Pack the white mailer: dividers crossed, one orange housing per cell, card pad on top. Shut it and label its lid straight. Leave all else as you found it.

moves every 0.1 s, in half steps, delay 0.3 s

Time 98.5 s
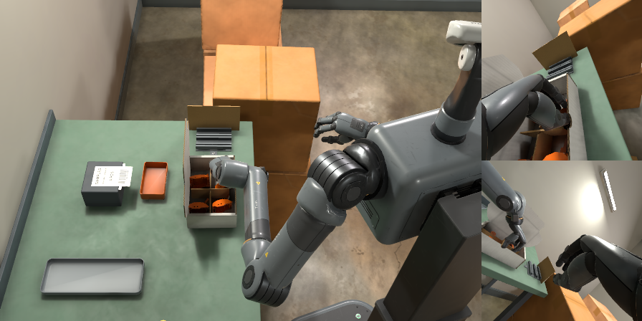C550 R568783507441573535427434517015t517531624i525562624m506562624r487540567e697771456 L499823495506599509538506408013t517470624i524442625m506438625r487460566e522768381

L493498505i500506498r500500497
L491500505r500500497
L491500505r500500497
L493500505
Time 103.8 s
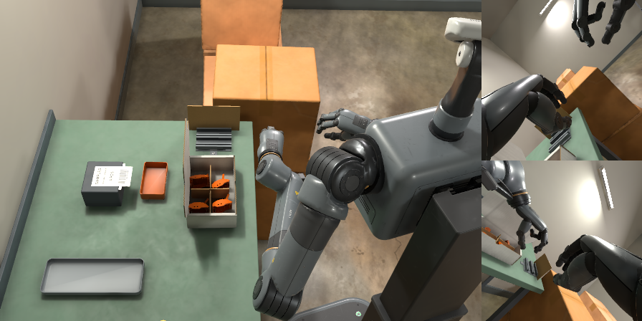C550 R573783515444573538428434522015t517531624i525562624m506562624r487540567e698771456 L533795510492585553486552416028t516475624i526431625m506431624r487460566e524763380

R502500500 B540497429
L502500502 B542497425
B543497422
B545497422
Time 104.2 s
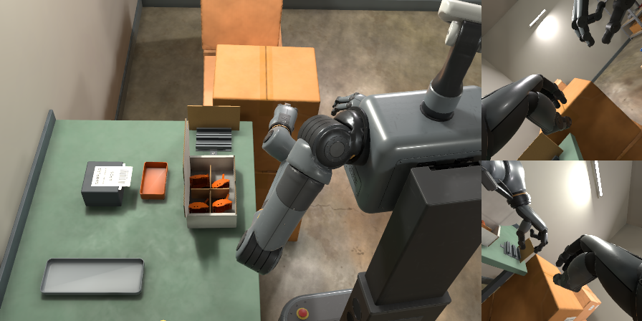C550 R588783535452573548434434534015t517531624i525562624m506562624r487540567e701771454 L548795538502585553471552419028t516475624i526431625m506431624r487460566e516763413

B545496421
B543497424
B541497428
B537497435
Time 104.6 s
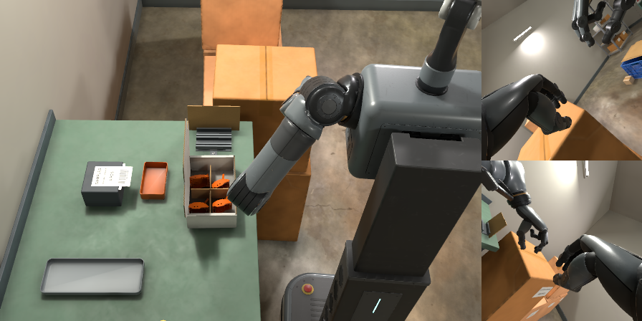C550 R614783556464573558444434549015t517531624i525562624m506562624r487540567e704771450 L576795569515585551452551429028t516475624i526431625m506431624r487460566e514763455

B534497440
B530498449
B525498459
B519499468
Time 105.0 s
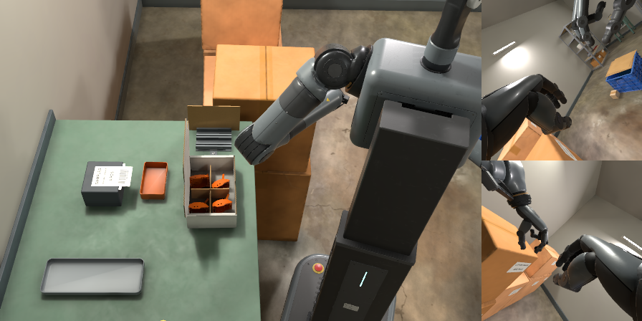C550 R641784570478573564456434560015t517531624i525562624m506562624r487540567e705771447 L606795590525585547438551441028t517475624i526431625m506431624r487460566e521763491

B513499478
R496498498 L496498496 B507499489
L495498495 B502499497
R496498498 B499499504
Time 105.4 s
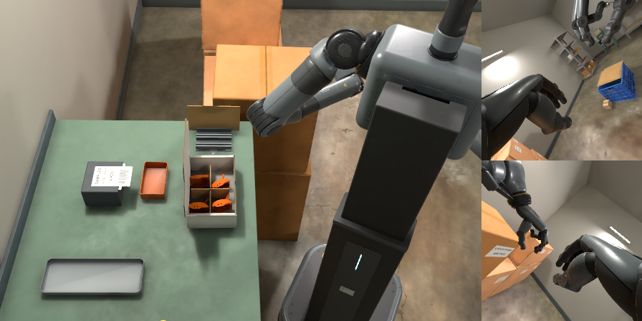C550 R657784575486573566463434565015t517531624i525562624m506562624r487540567e706771446 L625795600531585543431551448028t517475624i526431625m506431624r487460566e527763509

B499499510
B500499516
B500499523
R500500502 L500502502 B500499529
